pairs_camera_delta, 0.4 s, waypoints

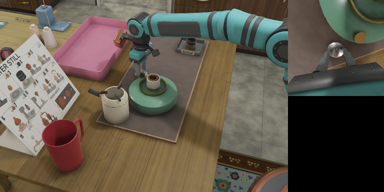R -12 -115 1287, 0 72 69, -52 59 -62, 42. Base. Camera 857, -1 -72 -69

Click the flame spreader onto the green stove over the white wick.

position x=+0 y=+5 z=+6 rotation rx=+0.2 ry=+0.2 rz=-0.1 | base forward=+1 left=-1 turn_left=+0.0
